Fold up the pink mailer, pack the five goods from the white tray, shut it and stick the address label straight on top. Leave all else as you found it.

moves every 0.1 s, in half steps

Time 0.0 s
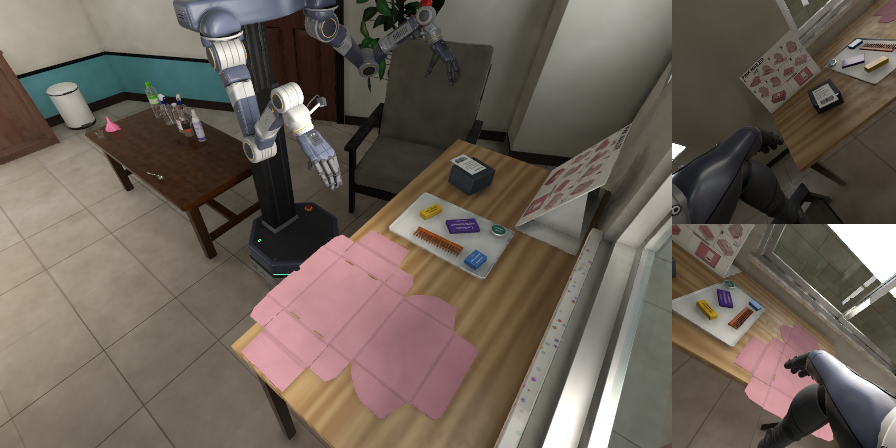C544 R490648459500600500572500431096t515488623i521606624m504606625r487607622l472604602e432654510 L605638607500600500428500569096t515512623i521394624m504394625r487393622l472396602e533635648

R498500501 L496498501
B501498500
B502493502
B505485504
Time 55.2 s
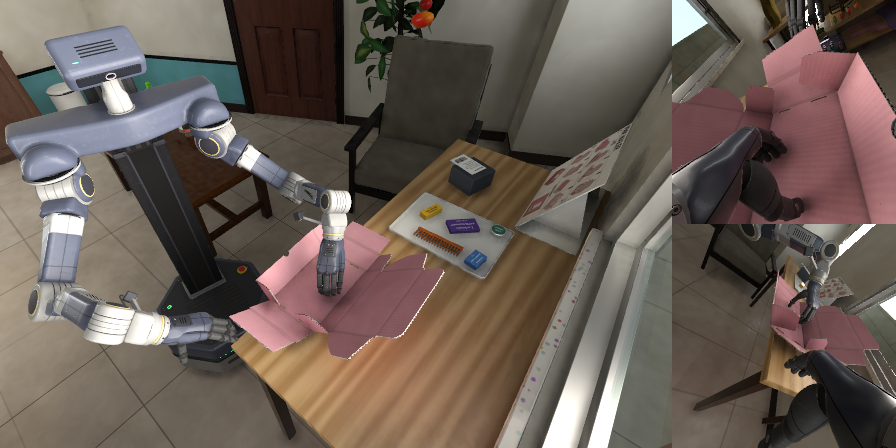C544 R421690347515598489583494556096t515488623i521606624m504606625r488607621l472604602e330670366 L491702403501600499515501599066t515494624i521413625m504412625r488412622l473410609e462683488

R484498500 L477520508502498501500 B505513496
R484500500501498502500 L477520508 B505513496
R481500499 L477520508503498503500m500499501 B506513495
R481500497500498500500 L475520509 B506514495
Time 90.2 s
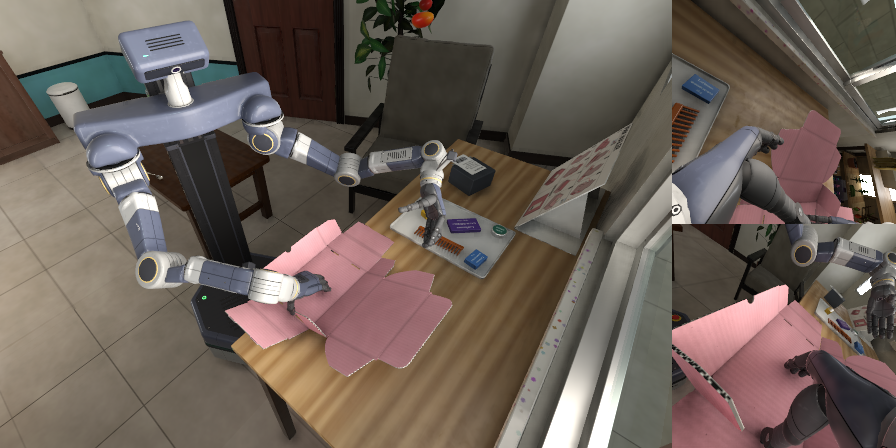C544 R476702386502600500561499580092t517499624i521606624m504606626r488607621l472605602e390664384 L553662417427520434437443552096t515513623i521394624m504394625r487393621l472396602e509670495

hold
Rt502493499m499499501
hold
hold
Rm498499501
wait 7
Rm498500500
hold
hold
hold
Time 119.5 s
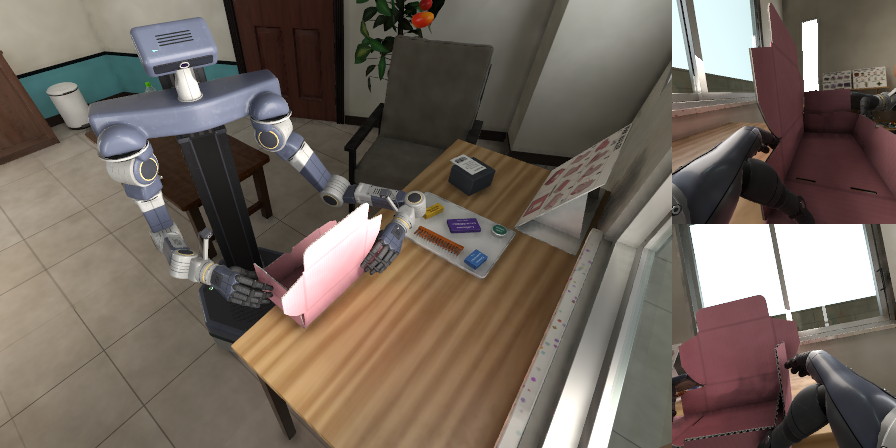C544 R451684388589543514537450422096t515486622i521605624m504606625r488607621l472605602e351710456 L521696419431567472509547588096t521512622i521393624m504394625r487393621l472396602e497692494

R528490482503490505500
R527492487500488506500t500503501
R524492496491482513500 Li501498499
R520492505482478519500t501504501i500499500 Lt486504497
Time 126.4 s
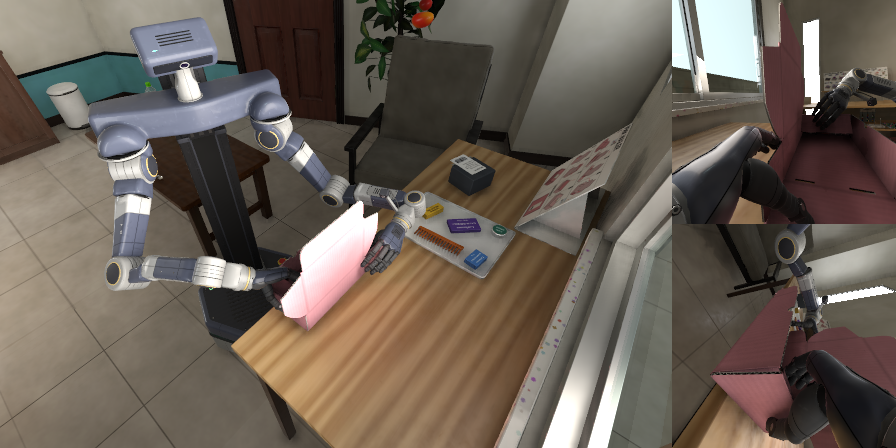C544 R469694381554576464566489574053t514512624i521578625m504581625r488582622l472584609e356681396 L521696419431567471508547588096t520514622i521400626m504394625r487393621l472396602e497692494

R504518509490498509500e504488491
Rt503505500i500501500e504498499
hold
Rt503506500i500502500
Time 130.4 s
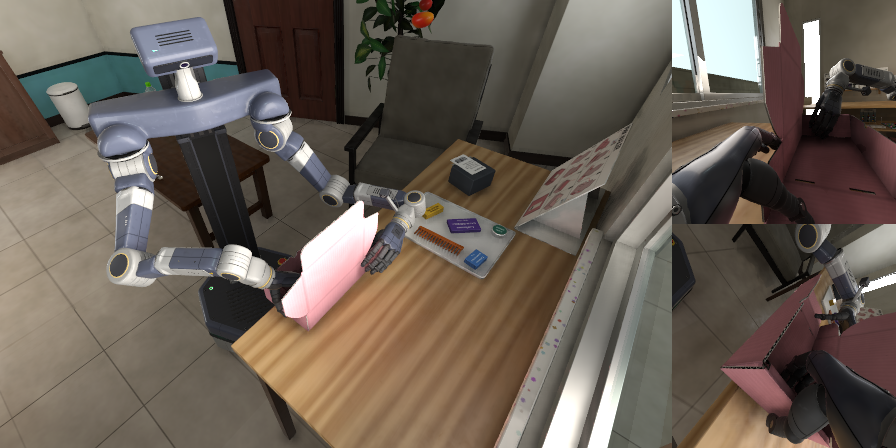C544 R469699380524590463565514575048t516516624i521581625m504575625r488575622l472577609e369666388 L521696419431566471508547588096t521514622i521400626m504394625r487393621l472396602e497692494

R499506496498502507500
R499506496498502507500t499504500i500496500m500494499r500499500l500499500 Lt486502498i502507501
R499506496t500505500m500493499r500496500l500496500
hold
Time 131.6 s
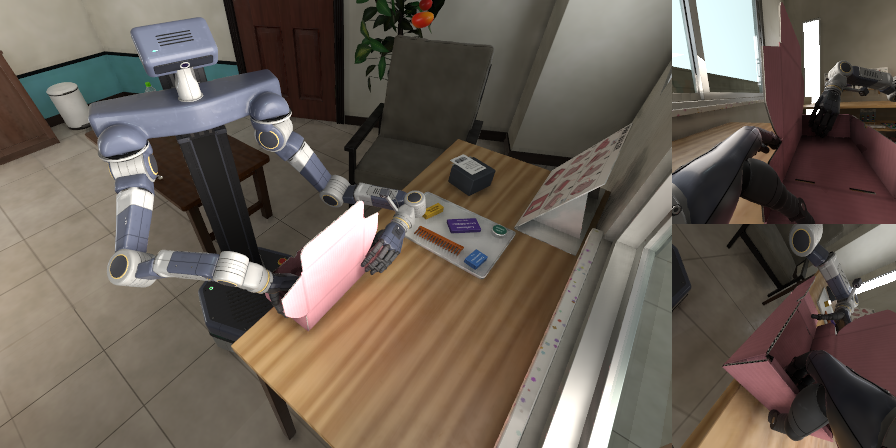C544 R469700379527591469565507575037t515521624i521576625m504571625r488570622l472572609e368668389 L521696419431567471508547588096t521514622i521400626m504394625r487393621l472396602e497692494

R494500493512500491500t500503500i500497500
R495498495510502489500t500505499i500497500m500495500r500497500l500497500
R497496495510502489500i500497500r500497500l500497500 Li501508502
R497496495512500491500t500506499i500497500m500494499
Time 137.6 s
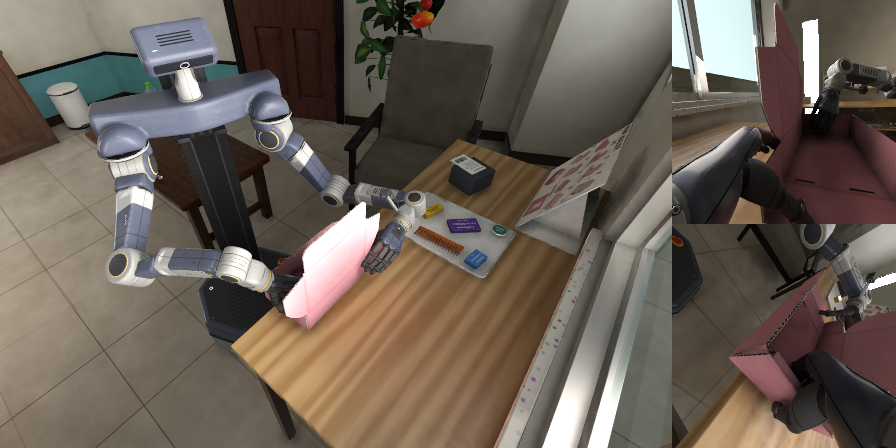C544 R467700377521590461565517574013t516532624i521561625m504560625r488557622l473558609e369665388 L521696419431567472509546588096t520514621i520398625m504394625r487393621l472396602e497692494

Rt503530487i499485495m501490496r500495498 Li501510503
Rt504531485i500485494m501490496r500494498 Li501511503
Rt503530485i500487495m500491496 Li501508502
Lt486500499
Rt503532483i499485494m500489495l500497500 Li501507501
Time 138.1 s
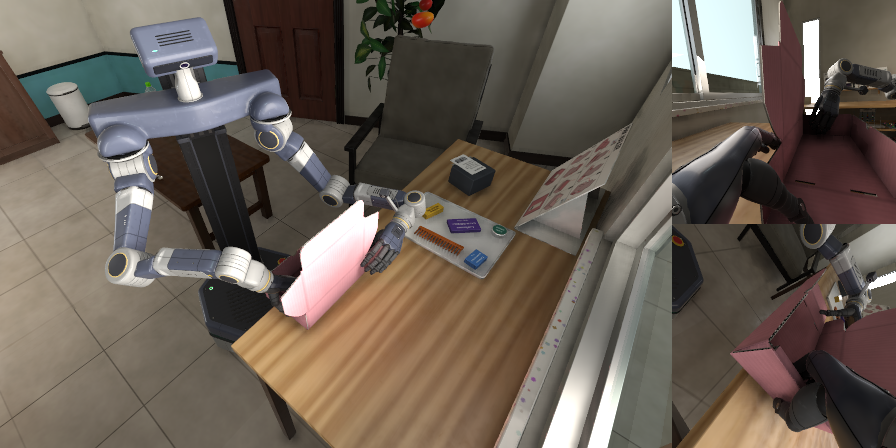C544 R467700377521590461565517574004t516537622i521556624m504556624r487555621l473558609e369665388 L521696419431567471508547588096t520515621i521402626m504394625r487393621l472396602e497692494

R503498505502500499500r501495498 Li501506501
Rm501489496
R501500504505500495500
R501498502510500491500 Lt486499499
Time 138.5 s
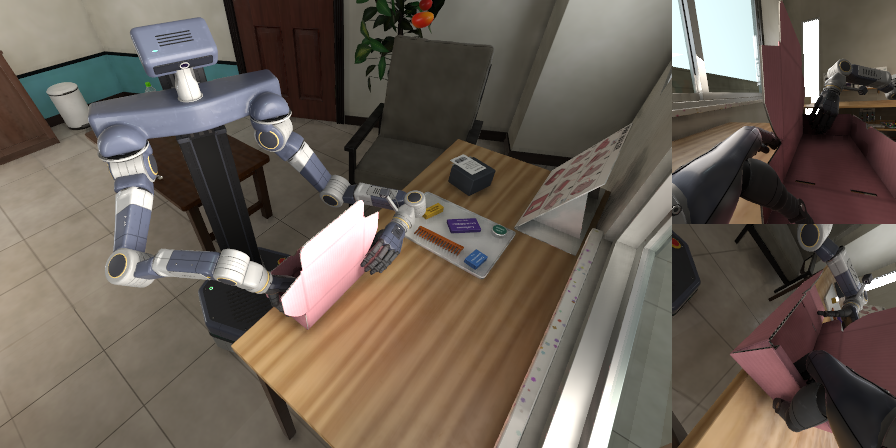C544 R467700377523590464565513575004t516537623i521556624m505555625r488554621l473555609e369666388 L521696419431567471509547588096t520515621i521401626m504394625r487393621l472396602e497692494

R500498500512500491500
R499498498511502489500 Lt487500499
R498498499511502489500
R498498499511502489500
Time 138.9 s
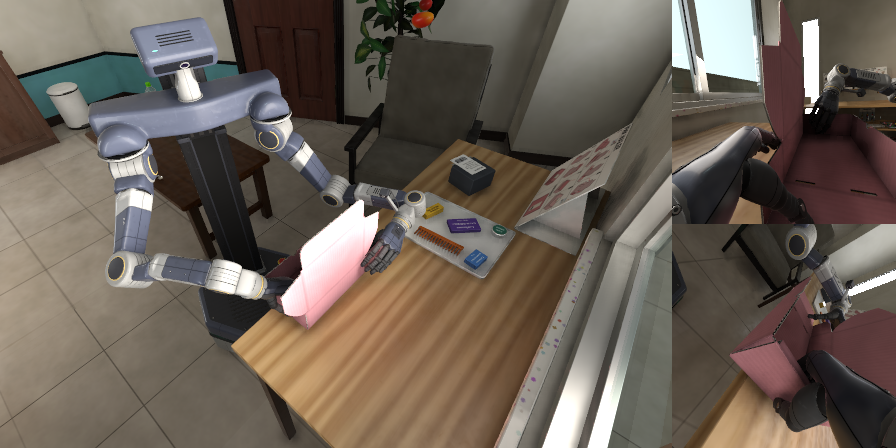C544 R467700377530591472565502576003t516537622i521556624m505556625r488556622l472556610e366670389 L521696419431567471509547588096t520515621i521401626m504394625r487393621l472396602e497692494

R499498498511500489500i499486494m500488493r501493497l501498499e488510503
R499498496512500491500
R497498497514502490500
R497498497513502488500
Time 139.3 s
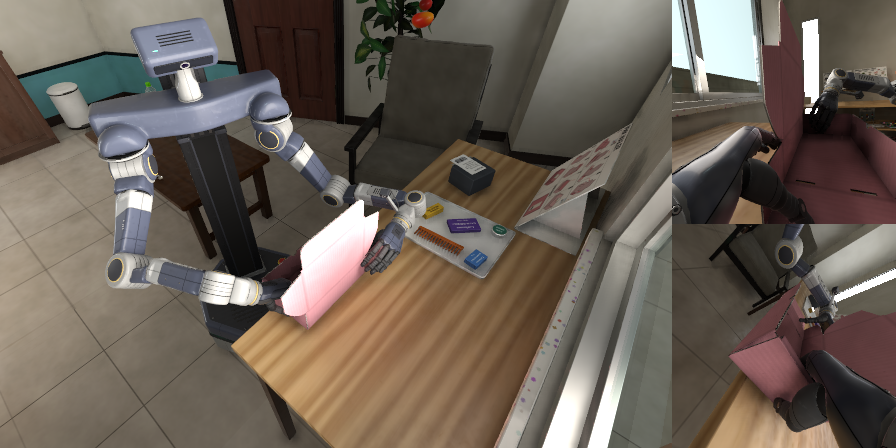C544 R467700377537591481565490576003t515538622i522555624m505556625r488557622l473558610e364672390 L521696419431567472509546588096t520514621i521401626m504394625r487393621l472396602e497692494

R497498497508502492500
hold
Rt504531484i498487494r501491496l501494498
R499498498501504498500 Li501507502
hold
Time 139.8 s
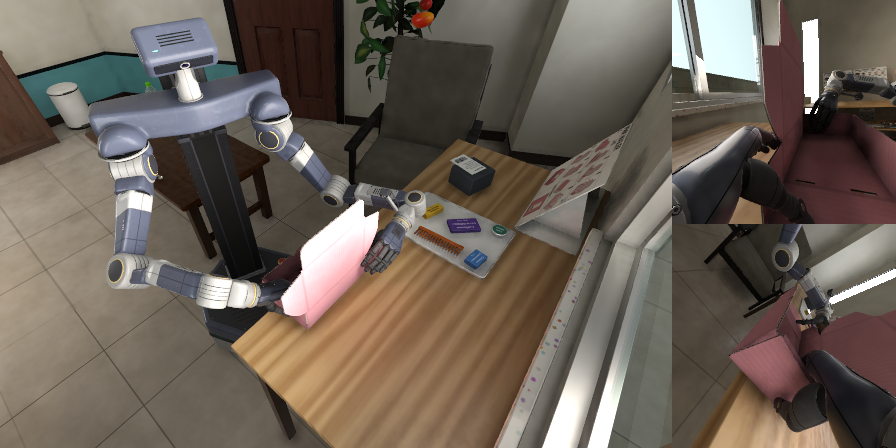C544 R467700377539591483564487576003t515538622i521556624m505556625r488557622l472559610e364673391 L521696419431567472509546588096t520514621i521401626m504394625r487393621l472396602e497692494

hold
R498498499492504494500t504528488i499489495m500488494r501492496l501495499 Lt487500499i501506501
R498498501481504491500t502513495i500495498m500495497r500496498l501498499 Li501505501
R499498502476504488500t500499500i501500500m501500500r500501500l500501500 Li501504501
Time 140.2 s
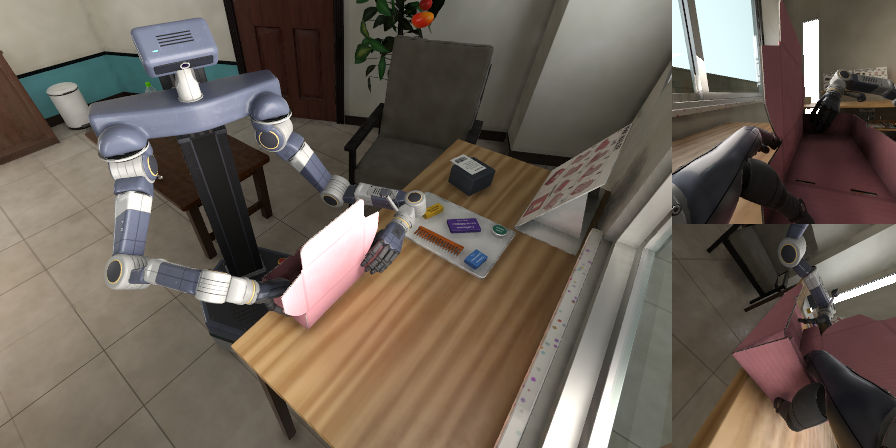C544 R467700377541588476564491576004t515538622i521556624m504557626r488558622l472559610e362675391 L521696419431567471509547588096t520514621i521402626m504394625r487393621l472396602e497692494

R499498502476504486500t500498500i500501500m501501500r500501500l500502500 Li501504501
R499500504476504488500t500497500i500502500m500502500r500502500l500503500 Li501503501
R499500504479504489500 Lt488500498i501503500
R499504502486502493500m500501499 Li501502500
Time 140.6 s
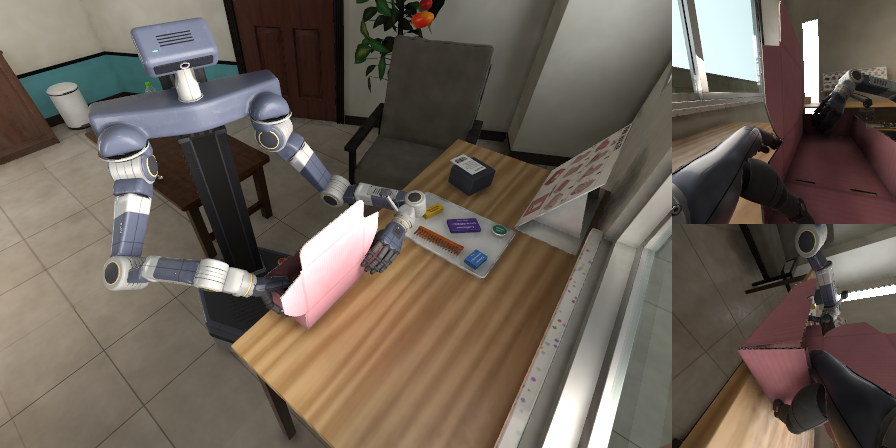C544 R467699376548577459566499575010t515535622i521559625m504560626r488560622l473563610e357679394 L521696419431567472509546588096t520514621i521401626m504394625r487393621l472396602e497692494

R499510502 Li501502500
R499512502 Lt488501499i501502500
R499512502
R499512502t500496502i500502501m499502500r500502499l500502499 L496510501i500504501
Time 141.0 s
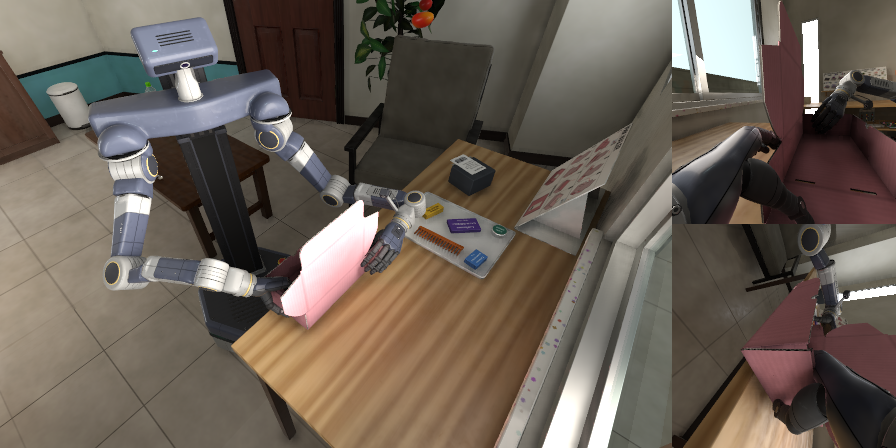C544 R467700377548577458566500575010t516534622i521560625m505560625r488561622l473563610e356680395 L521696419431567471509547588096t521514621i521400625m504394625r487393621l472396602e497692494

Rt500501501i499500500m499500500
R500510500498498499500t501507499i499496499m500498499 Li500505502
Rt500499501i500501500m500501500 Li501506502
Li501506501
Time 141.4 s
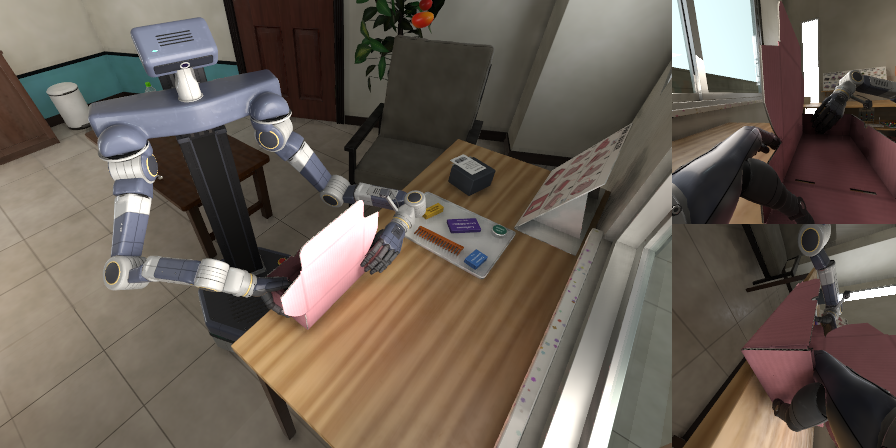C544 R467700377548577458566500575009t516535623i521559625m504560625r488562622l473565609e356680395 L521696419431567471509547588096t520514621i520400626m504394625r487393621l472396602e497692494

Ri501504501
Ri500501500 Li501505501
Lt487501499
hold
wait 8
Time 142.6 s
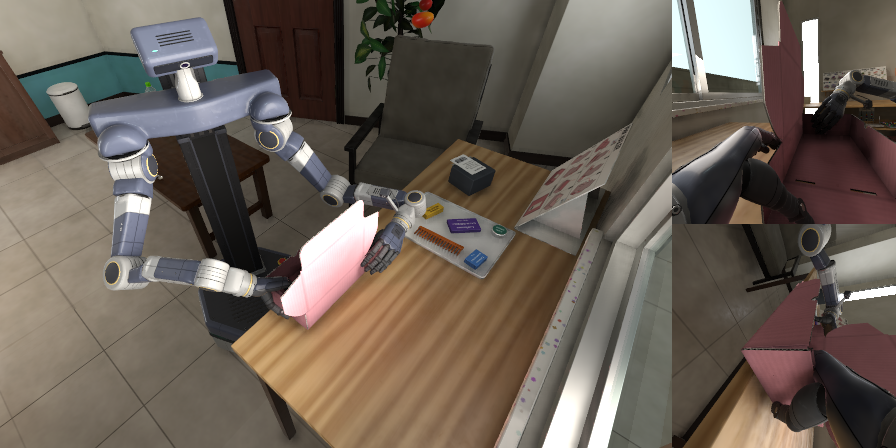C544 R467700377548577458566500575015t515532624i521561625m504562625r488562622l473565609e356680395 L521696419431567472509546588096t520514621i521401626m504394625r487393621l472396602e497692494

R501490502503500503500t500494500i500507500m500506500r500506500l500506500e503484489
R501468504508502508500t500485500i500515500m500515500r500511500l500513500
R501454504509502510500t500478500i500522501m500517501r500517500l500521500
R502450506509502512500t500474500i500525501m500521501r500522501l499523499 Li501505501
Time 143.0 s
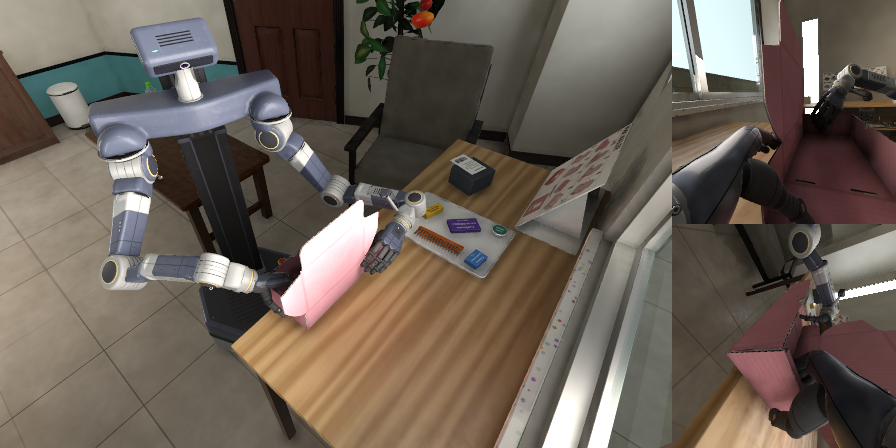C544 R467696377544581461567500574034t515522625i521572625m504572625r488570622l473574609e359674391 L521696419431567472509546588096t520515621i521401626m504394625r487393621l472396602e497692494

R501450504511502511500t500478500i500521500m500520500r500518501l500519497
R501452504511502511500m500516499r500517500
R501454504509502512500m500509499r500510499l500504498 L496510501i501504501
R503458503509502512500l500502499 L498506501
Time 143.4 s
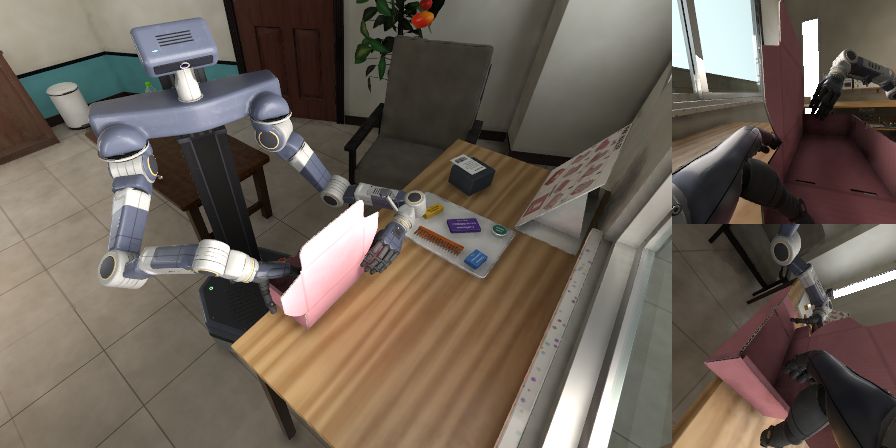C544 R467684378534588468568500573084t515497625i521596625m504596625r488596622l473596606e364666387 L521696419431567472509546588096t520515621i521401626m504394625r487393621l472396602e497692494

R501472504 L506492500e509492502
R501484504505500505500 L515476502t487500499
R510492514511502510500 L526468514
R519494526516504514500 L532468529t502499502i500493499
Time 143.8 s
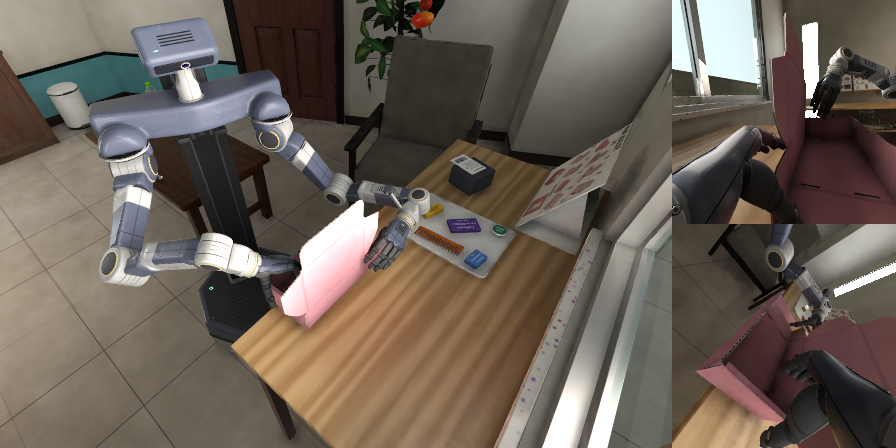C544 R468680380528592474569500573085t515496625i521596625m504596625r488598622l473596606e369661386 L524692420431566471509548587096t508515620i522405627m504394625r487393621l472396602e500689494

R528496534519506518500 L538472542t506498503i499490498
R533496539522506521500e557464506 L540478549t506498502i499491498
R534496541525506522500 L540480551t504499501
R531498539525506522500 L540480551501502498500t502500500i500498499
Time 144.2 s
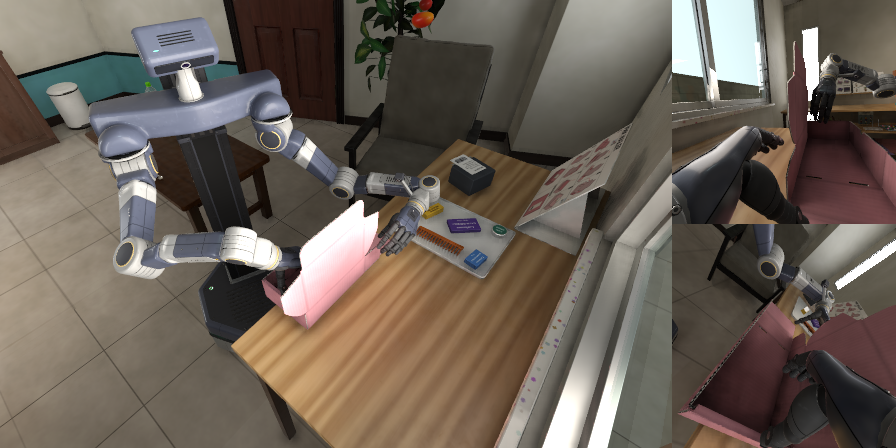C544 R475680388512599489572499569085t515497625i521596625m504597625r488598622l473596606e381654387 L534687430431566470509549587096t514512623i521395625m504394625r487393621l472396602e506684497

R525508533520506520500 L535484547503502489500
R517520525514504513500 L532490541506502476500
R507536513508502506500 L524500535509502463500
R499550504 L519506532511504449500e509488533
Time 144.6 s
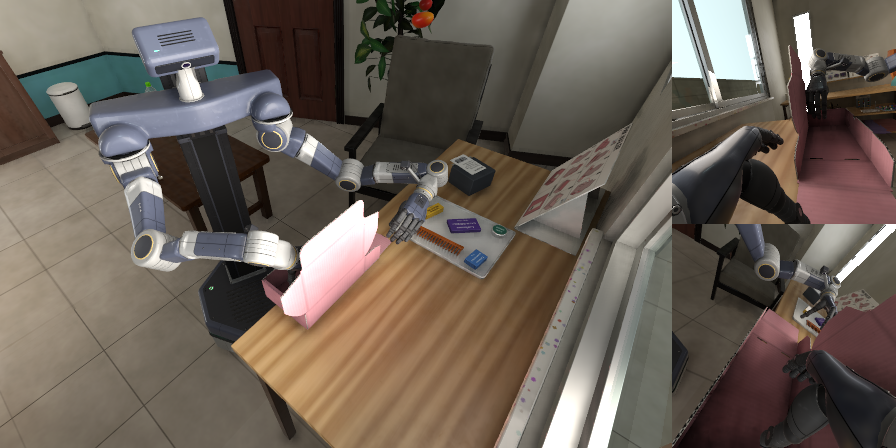C544 R479684394501600501574499567085t515497625i521596625m504597625r488598622l473596606e389653391 L542686439443578474518543589096t515512623i521394624m504394625r487393621l472396602e510678501

R496556501 L518510530512504445500e506488546
R498554501 L518510530512504445500e502492545
R498554501 L516512531512504445500
R498550501 L515512527511504447500
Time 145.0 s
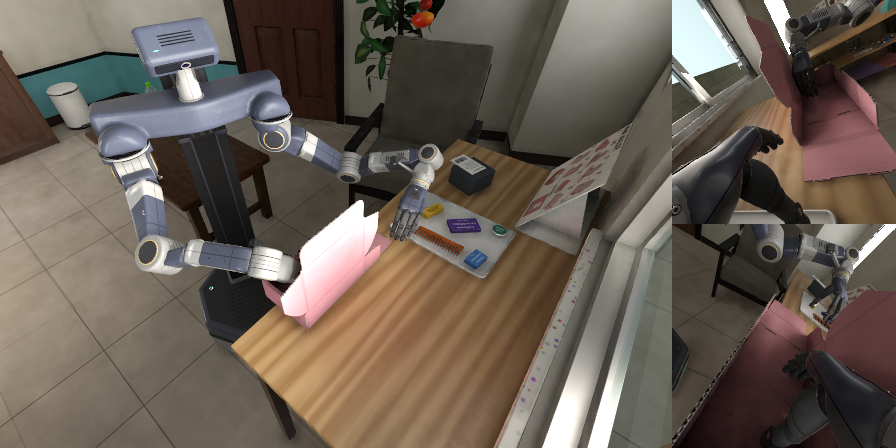C544 R479697394501600501574499567085t515497625i521596625m504597625r488598622l473596606e388659392 L548690446480597484535522591096t515512623i521394624m504394625r487393621l472396602e510678510

R496532501 L508506516508502467500
hold
L498500501
hold
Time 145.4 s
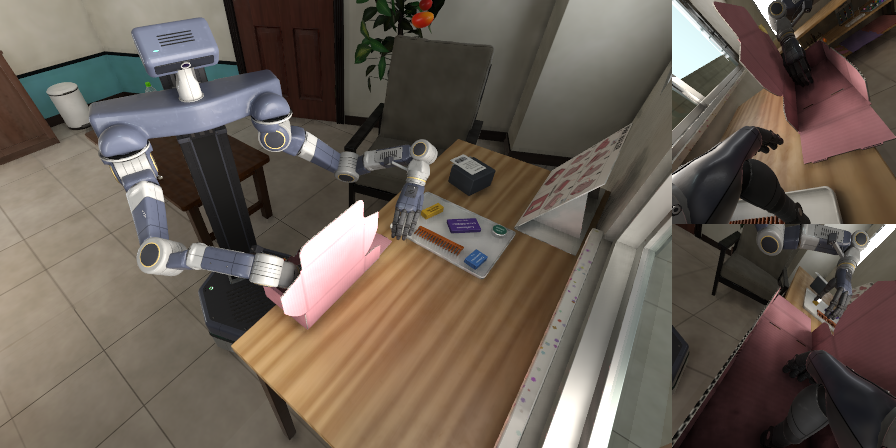C544 R479701394501600501574499567085t515497625i521596625m504597625r488598622l473596606e388661393 L550691449495599487539514591096t515512623i521394624m504394625r487393621l472396602e509679512

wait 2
L496498501
R496496499
L496498501
R496498501
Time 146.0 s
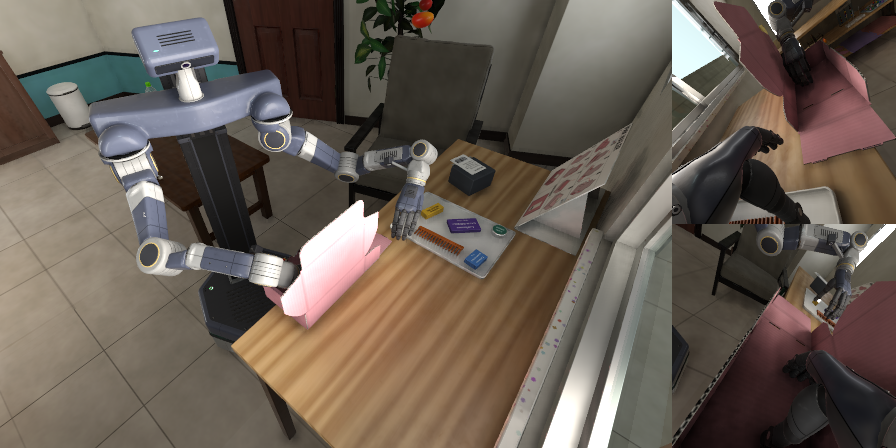C544 R479701394501600501574499567085t515497625i521596625m504597625r488598622l473596606e388661393 L550691449494599487539514591096t515512623i521394624m504394625r487393621l472396602e509679512

hold
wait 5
Lt503498501
Lt531479502i501489495m500493499r500498500
Lt556450491i503475486m500482496r499488496l498496498
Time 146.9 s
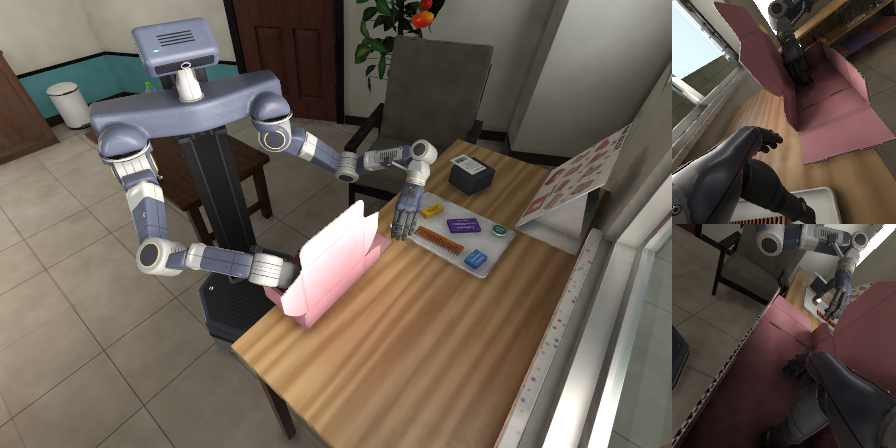C544 R479701394501600501574499567085t515497625i521596625m504597625r488598622l473596606e388661393 L550691449494599487539514591096t524507625i521392623m504392625r487393621l472396602e508679512

Lt555422470i505470479m500465486r497478490l494490493
Lt519411454i505475479m500466483r496473484l490485487
Lt486430460m500479487r496476482l490485485
Li501493493m500490491l493489488
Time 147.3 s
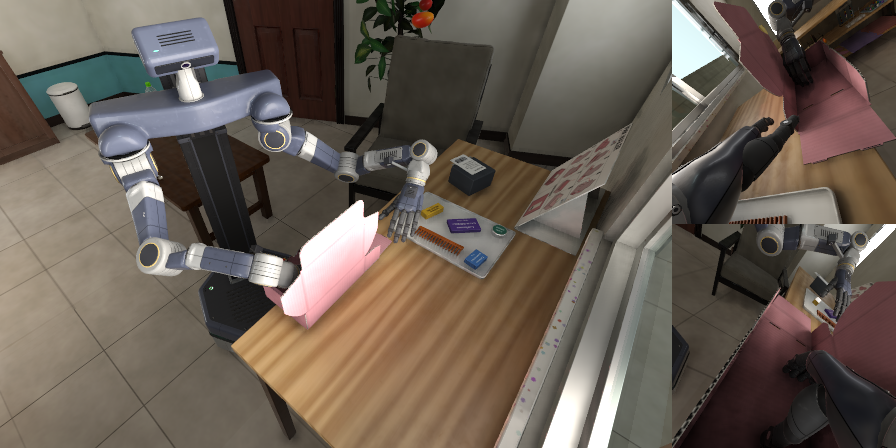C544 R479701394501600501574499567085t515497625i521596625m504597625r488598622l473596606e388661393 L550691449494599487539514591034t567404578i527358599m504353608r483361603l462381591e508679512

Lt486487493m500493493r499492492l497495493
Lt493496499i500499499
L498498499r500498498l500500499
R493498498 L497498495500502500500 B500501502
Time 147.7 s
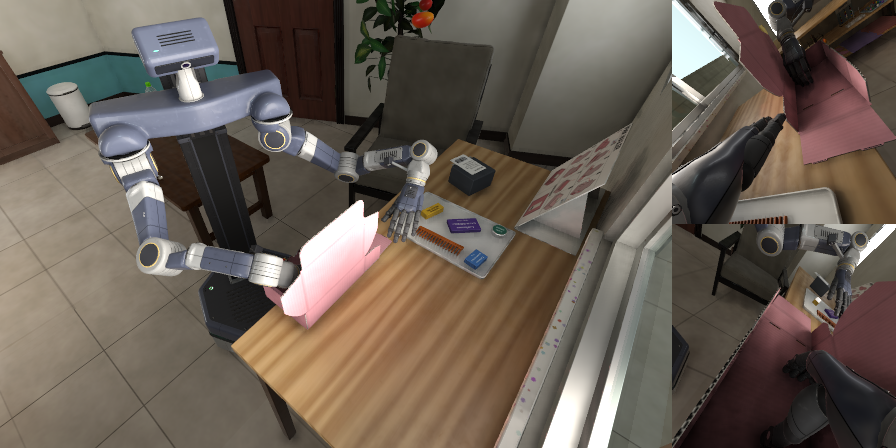C544 R479701394501600501574499567085t515497625i521596625m504597625r488598622l473596606e388661393 L550691448494599487539514591030t556397575i527357597m504347602r482355598l460378585e509679512

R490498494500502500500 L493498489t499499499 B499501504
R489500490500504500500 L492498486500502500500t501500499 B499501506
R484498488500504500500 L491498480500504500500 B498501508
R481498482500504500500 L489498474499504498500t499500500 B498502510
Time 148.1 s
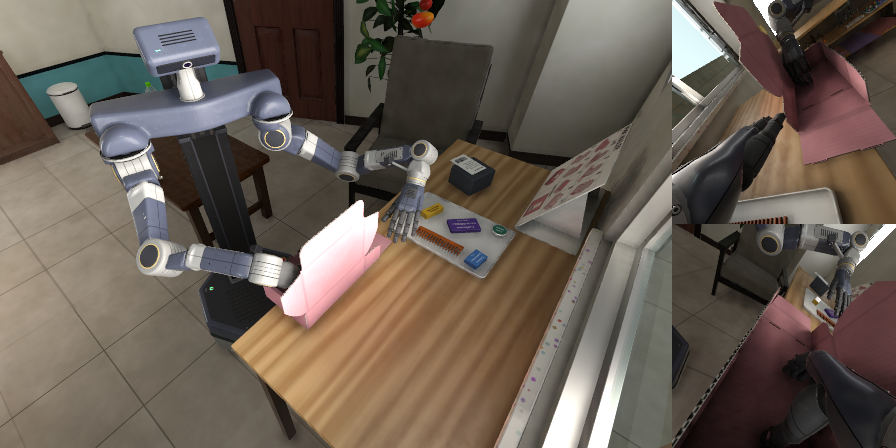C544 R479701394501600501575499567085t515497625i521596625m504597625r488598622l473596606e387662392 L550691448494599487539514591030t557396574i527357597m504347602r482355598l460378585e509678513

R478500481500504500500 L487498468499504498500 B497503512
R475498478500506500500e479498489 L486498464500506500500 B497503514
R473498474500506500500 L485498460500506500500 B497503515
R470498473500506500500 L482498455500506500500 B497503516
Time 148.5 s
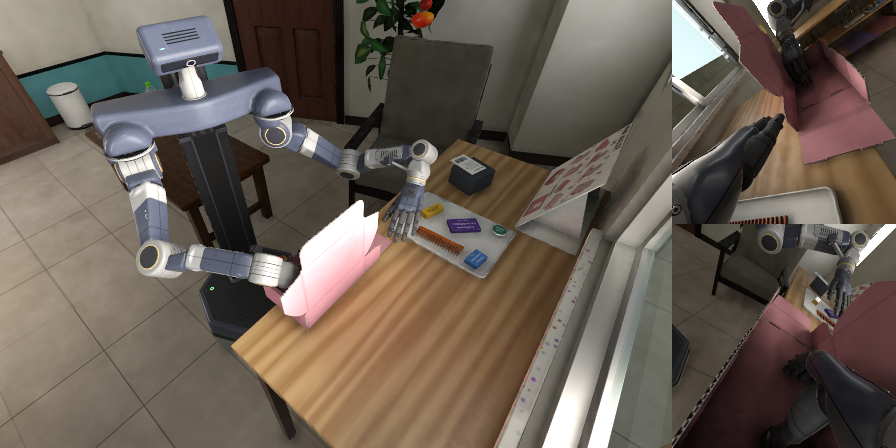C544 R478701394501600501574499567085t515497625i521596625m504597625r488598622l473596606e387662392 L550691448495599488539514591030t555396574i527357597m504347602r482355598l460378585e510678515

R468500471500508500500 L480498449500508500500 B496503518
R467498467500508500500 L480498447498508501500 B496504520
R464498466500508500500 L480498447498508501500 B496504521
R464500464500508500500 L481498445500508500500 B496504521
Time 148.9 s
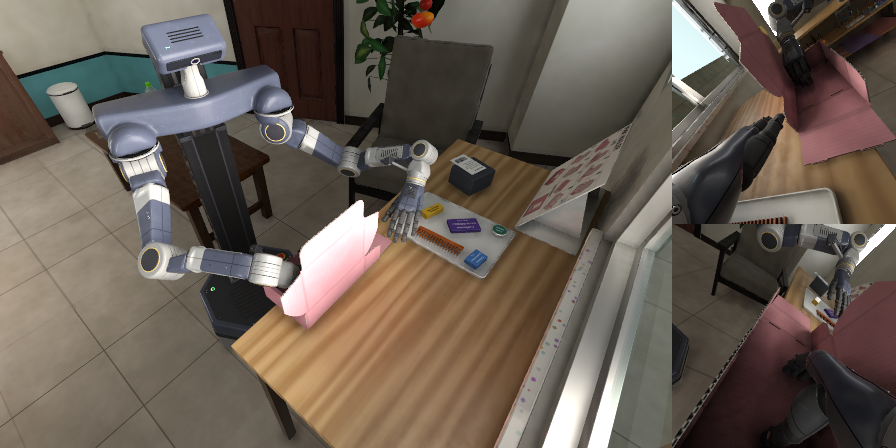C544 R479701394501600501575499567085t515497625i521596625m504597625r488598622l473596606e388664391 L550691448494599487539514591030t555396574i527357597m504347602r482355598l460378585e511677518

R461500463500508500500 L478498440499508498500e511488470 B495505522
R459498461500510500500 L475498438499510498500 B495505523
R459498463500510500500e463502487 L478498440500510500500 B495504523
R461498463500508500500e466500488 L477498438500508500500 B495504523
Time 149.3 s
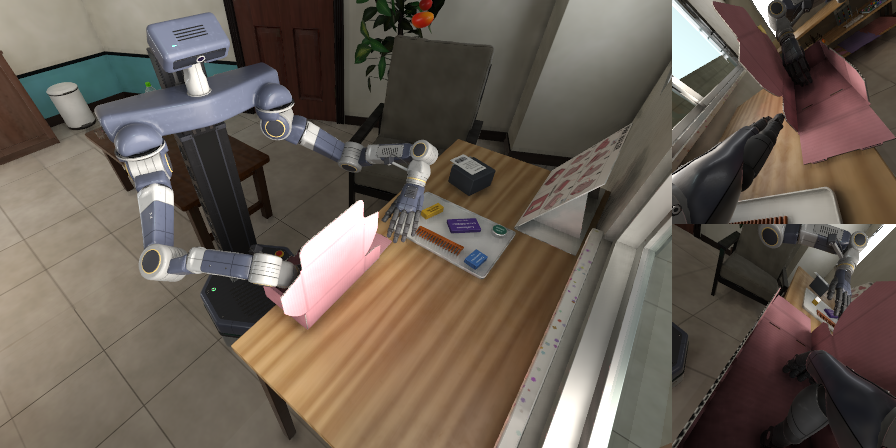C544 R478701394501600501575498567085t515497625i521596625m504597625r488598622l473596606e388666391 L550691448494599488539514591030t555396574i527357597m504347602r482355598l460378585e513674522

R460498459500508500500e466502490 L477498436498508501500 B495505523
R461498461500510500500 L478498440498510499500 B496505523
R461500463500510500500 L478498442499510498500 B496504523
R462500465500508500500 L478498442500508500500 B495504523
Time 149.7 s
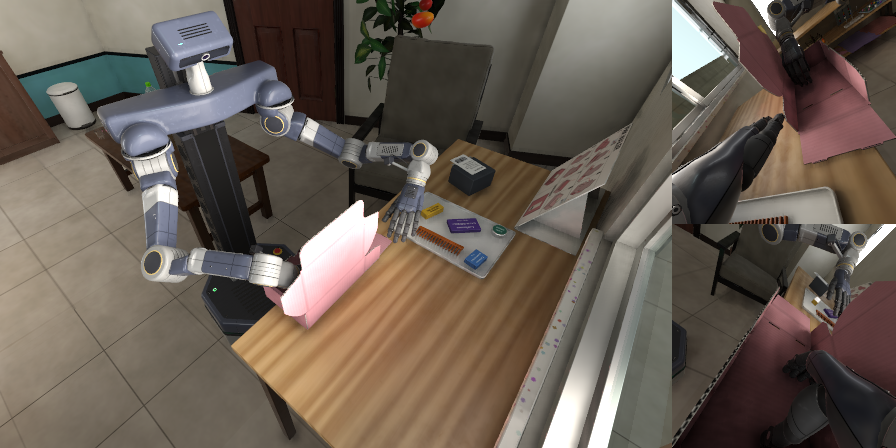C544 R479701394501600501575498567085t515497625i521596625m504597625r488598622l473596606e388667392 L550691448494599488539514591030t555396574i527357597m504347602r482355598l460378585e513672524

R462500465500508500500 L478498442500508500500 B495504522
R465498468500508500500 L479496445499508498500 B496504520
R467498467500508500500 L480498449499508498500 B496504519
R469500469500508500500 L483500453498506501500 B496504518
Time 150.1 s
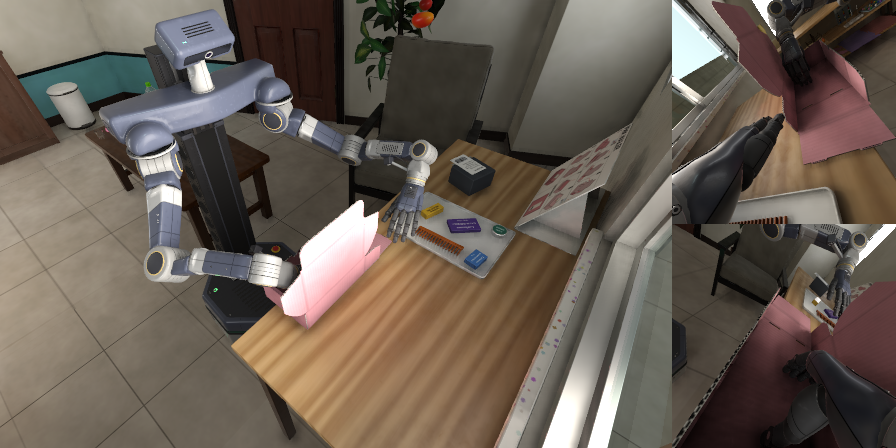C544 R478701394501600501575498567085t515497625i521596625m504597625r488598622l473596606e389669393 L549691449495599488539513591030t555396574i527357597m504347602r482355598l460378585e513669526

R472498472500506500500e478496493 L484498457498506501500 B497504517
R475498476500506500500 L483496461500506500500 B497503515
R477500477 L486498464500506500500 B497502513
R478500481500504500500 L488500470 B498502512
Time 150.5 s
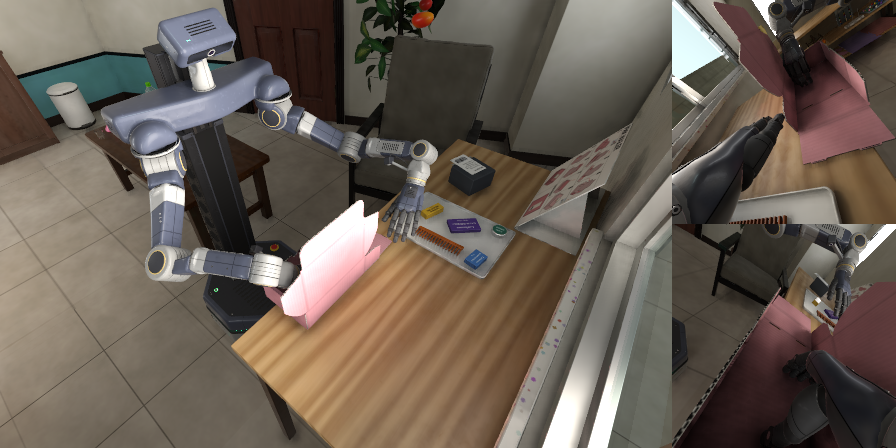C544 R479701394501600501574498567085t515497625i521596625m504597625r488598622l473596606e389669394 L549691449494599487539514591030t555396574i527357597m504347602r482355598l460378585e513667527

R481498484500504500500 L489496474499504498500 B498502510
R487498489 L493498481 B498502508
R490498492500502500500 L494498487500502500500 B499501506
R493498496 L496498493 B500501504
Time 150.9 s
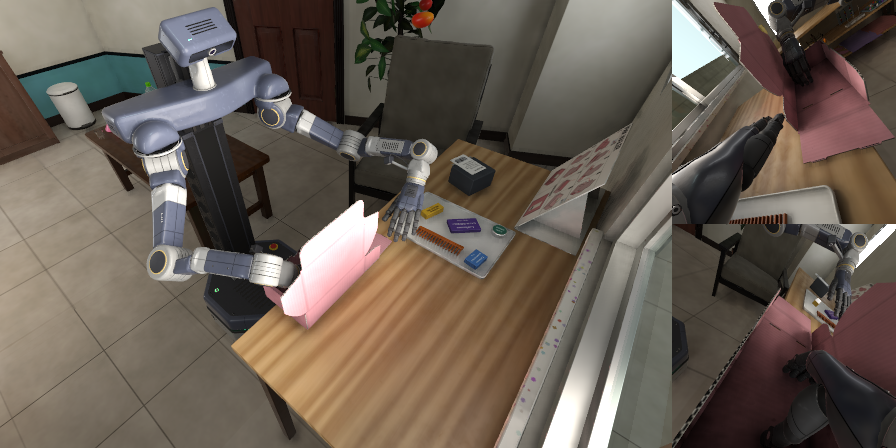C544 R479700394501600501574498567085t515497625i521596625m504597625r488598622l473596606e390670394 L550691449494599487539514591030t555396574i527357597m504347602r482355598l460378585e512665527

L495500495
hold
hold
R498498501
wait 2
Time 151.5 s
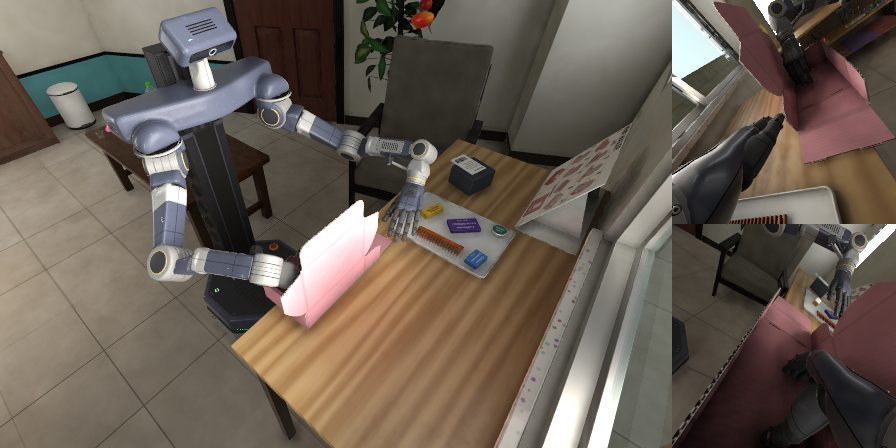C544 R479701394501600501574498567085t515497625i521596625m504597625r488598622l473596606e390670394 L550691449495599487539514591030t555396574i527357597m504347602r482355598l460378585e512666528

R498504501 L491516488500504500500
R498508501 L485534475500508500500
R498510499498500501500 L484540469500510500500
R496510499 L484538469499508498500
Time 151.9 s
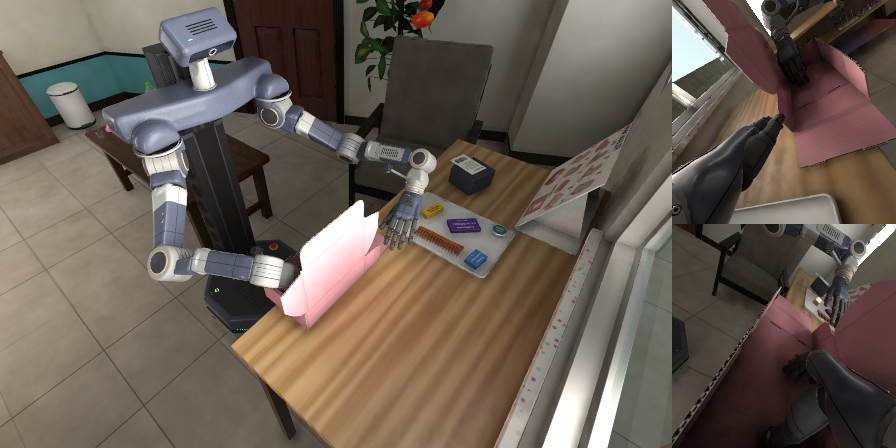C544 R479702394501600501574498567085t516497625i521596625m504597625r488598622l473596606e390670394 L547697444493599488543514589030t555396574i527357597m504347602r482355598l460378585e511666524

R496512499 L481534474499508498500
R496516499501500502500 L478532479500508500500
R495518497 L469520494
Rt499500499 L459508511500502500500
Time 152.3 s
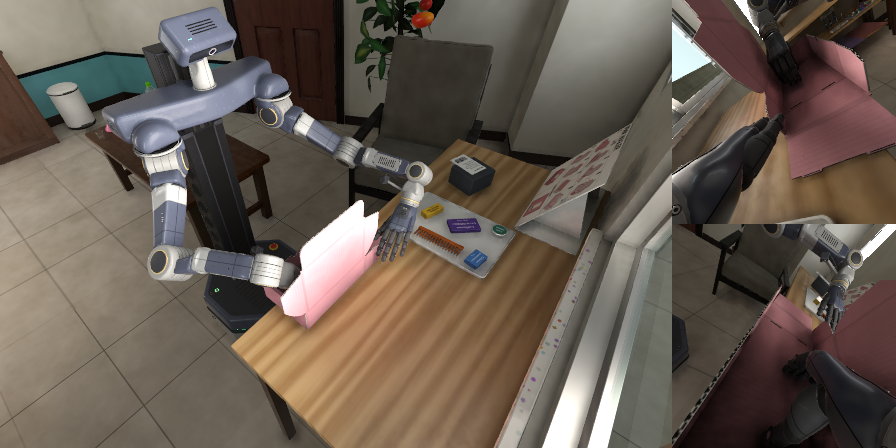C544 R479702394501600500574499567085t515497625i521596625m504597625r488598622l473596606e390670394 L543704440493599488547514587030t555396574i527357597m504347602r482355598l460378585e509669521

Rm500500501 L452500521500500500500
L447498520500498500500
Rt499501500 L443496513500494500500e479540537
L441494505500490500500i503500500e477536531
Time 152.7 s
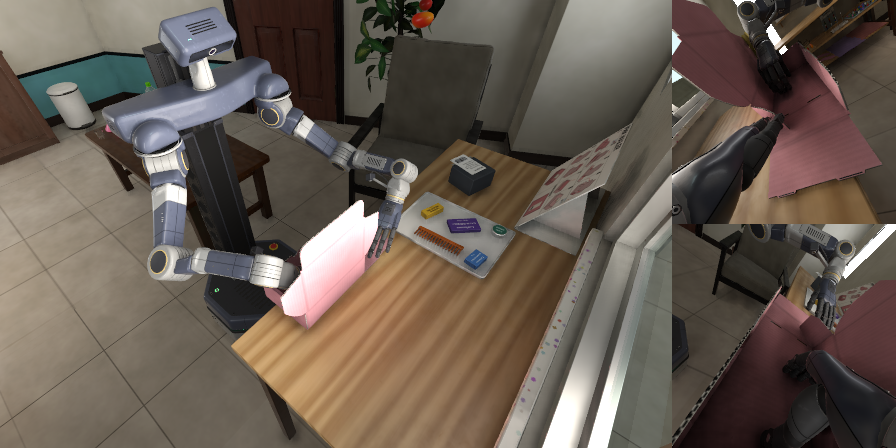C544 R479702394501600501574499567085t515496624i521596625m504597625r488598622l473596606e390670395 L531704444494599488545514588030t555396574i525357597m504347602r482355598l460378585e505679529

L442494499500488500500e475534523
Rm500499502 L443496494500486500500i503499499
L445496486500484500500
Rt498501501 L447496479501482502500i500500499
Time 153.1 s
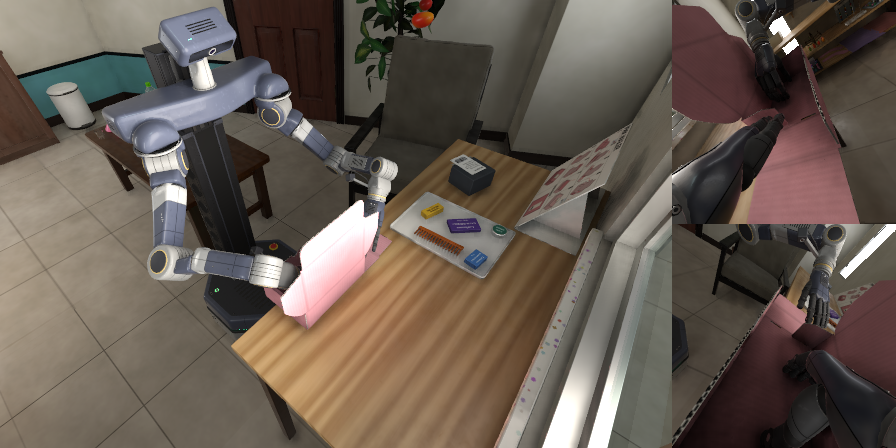C544 R479702394502600501574498567085t515497624i521596625m504597625r488598622l473596606e390670395 L519703443496599487534514593030t555396574i528356596m503348603r482355598l460378585e499687534

L450498474500482500500i499500500
L455500470500482500500i499500500m502498498
L464500466500482500500
L472500464500484500500
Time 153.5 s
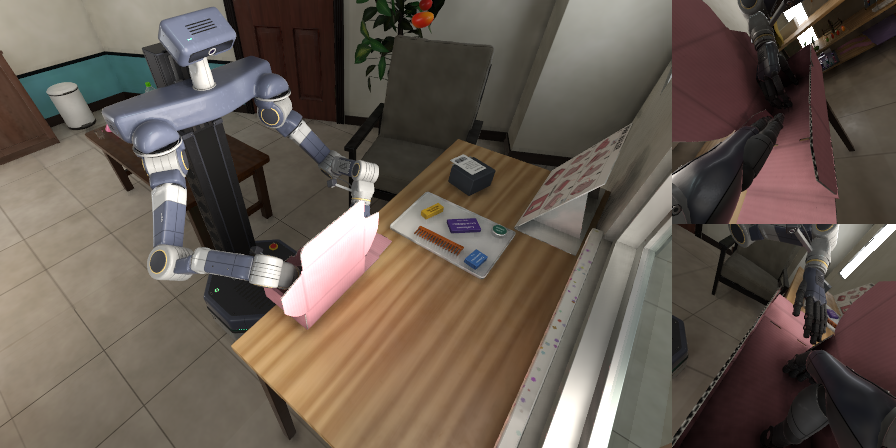C544 R479702394502600501574498567085t515497625i521596625m504597626r488598622l473596606e390670395 L509702437497599486520514597030t555396574i527356596m505346602r483356598l460378585e494690532

L472502464500484500500
L475502467500486500500m499501500
R496518499499500502500 L484500479500492500500m499501501r499499498
hold
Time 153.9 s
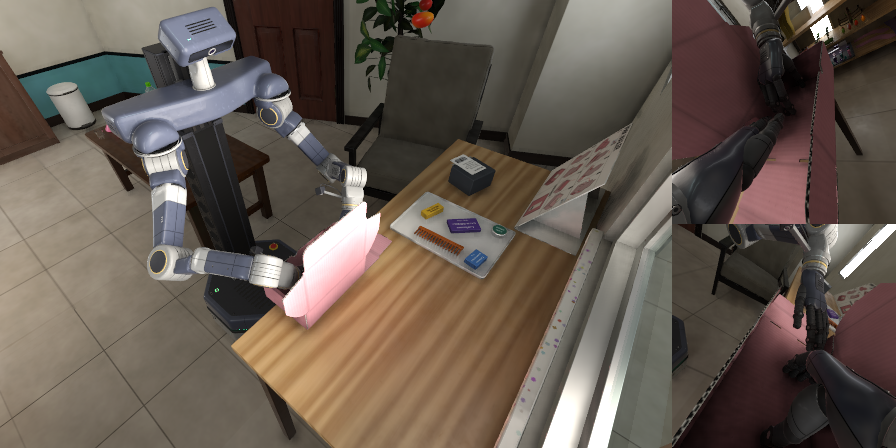C544 R479702394502600500574498567085t515497625i521596625m504597626r488598622l473596606e390670395 L504703431498599486511514598030t555396574i527356596m504347602r483356598l461378586e493691529

hold
Lr499499499
Rt498500499m500499500 Lr499500500l500500501
hold
L507500513500504500500r498499499l499499499
